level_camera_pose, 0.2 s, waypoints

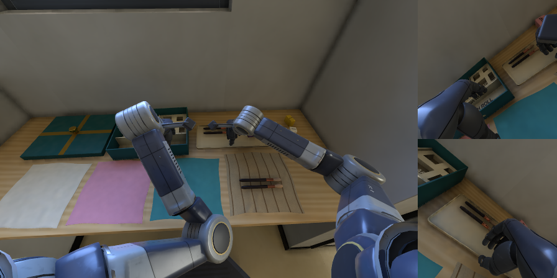R 94 510 456, 0 100 0, -6 0 100, 20, tips 15 29 125, 21 64 125, 4 64 125, -13 64 121, -27 67 109. L -138 427 362, 0 100 0, 5 0 -100, 96, tips 15 12 123, 21 -106 124, 4 -106 125, -13 -107 122, -28 -104 102. Base. Camera 1415, 0 74 67, 100 0 0
R523628364500600500494500600020t500500500i500500500m500500500r500500500l500500500 L465607341500600500505500400096t500500500i500500500m500500500r500500500l500500500 B500500500

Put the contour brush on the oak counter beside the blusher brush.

R518628374500600500495500600020
